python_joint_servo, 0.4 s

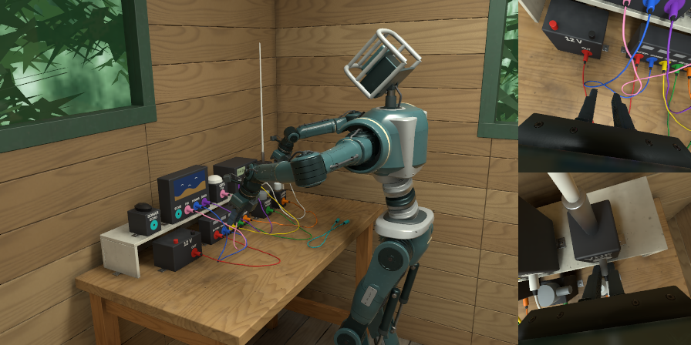R joints 85 35 -95 79 65 -62 51, 638 -199 986, 48 0 -88, 0 -100 0, 13. L joints 88 89 -105 120 63 -52 41, 436 401 978, 50 -1 -87, 0 -100 1, 27. Torso joints 464. Base. Camera -486 1632 1559, 53 -81 -26, -84 -54 -3
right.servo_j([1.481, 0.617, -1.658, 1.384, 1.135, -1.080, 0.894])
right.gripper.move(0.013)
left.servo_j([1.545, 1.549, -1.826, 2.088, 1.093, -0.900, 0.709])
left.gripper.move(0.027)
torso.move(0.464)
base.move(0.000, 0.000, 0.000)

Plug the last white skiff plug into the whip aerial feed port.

right.servo_j([1.502, 0.627, -1.694, 1.408, 1.124, -1.052, 0.927])
right.gripper.move(0.027)
left.servo_j([1.547, 1.551, -1.824, 2.090, 1.095, -0.904, 0.708])
torso.move(0.463)
